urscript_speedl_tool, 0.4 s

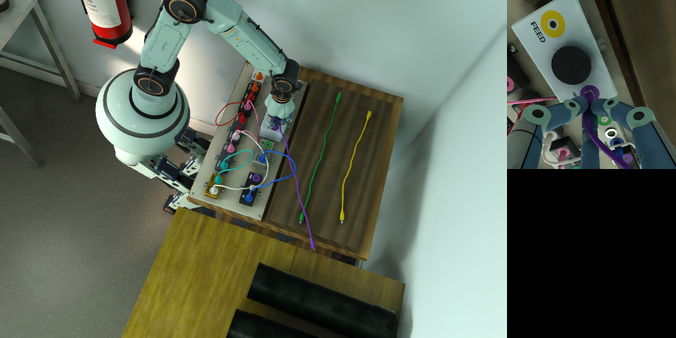R 174 1305 794, 1 100 0, 29 0 -96, 4, tips 0 -13 148, 7 4 146, -8 3 147. Base. Camera 2196, 7 90 43, 100 -8 0

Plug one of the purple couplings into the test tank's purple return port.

speedl(in_tool([-0.003, -0.001, 0.024, 0.00, 0.00, 0.00]), a=5)
rq_move(255)
set_thumb([0.000, 0.015, -0.005])
set_index([0.000, 0.000, 0.000])
set_middle([-0.005, 0.038, 0.007])
set_base([0.000, 0.000, 0.000])
